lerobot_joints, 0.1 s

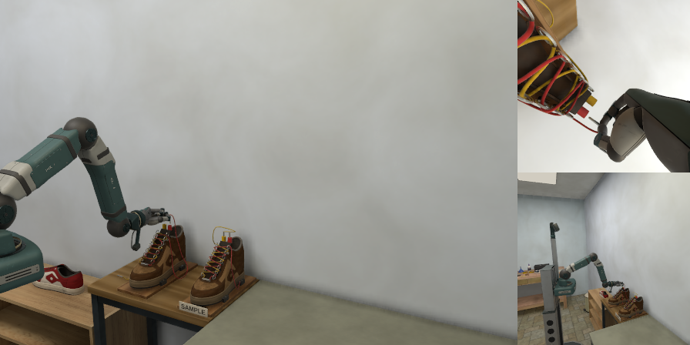R joints -10 57 108 -73 -85, 722 79 227, 88 -46 -8, 46 89 4, 0, tips 18 39 106, 19 52 109, 7 45 63. Torso joints 750. Camera -510 -1370 876, 74 62 -25, 64 -77 0
{"j1.pos": -9.6, "j2.pos": 56.9, "j3.pos": 107.9, "j4.pos": -72.7, "j5.pos": -85.2, "grip.pos": 0, "thumb_x.pos": 17.7, "thumb_y.pos": 39.1, "thumb_z.pos": 106.4, "index_x.pos": 18.9, "index_y.pos": 52.1, "index_z.pos": 108.6, "middle_x.pos": 6.6, "middle_y.pos": 45.0, "middle_z.pos": 62.7, "t1.pos": 749.7}

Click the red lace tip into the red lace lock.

{"j1.pos": -9.6, "j2.pos": 57.2, "j3.pos": 107.7, "j4.pos": -72.8, "j5.pos": -85.2, "grip.pos": 0, "thumb_x.pos": 19.4, "thumb_y.pos": 50.8, "thumb_z.pos": 99.4, "index_x.pos": 22.0, "index_y.pos": 40.1, "index_z.pos": 100.4, "middle_x.pos": 6.6, "middle_y.pos": 45.0, "middle_z.pos": 62.6, "t1.pos": 749.7}
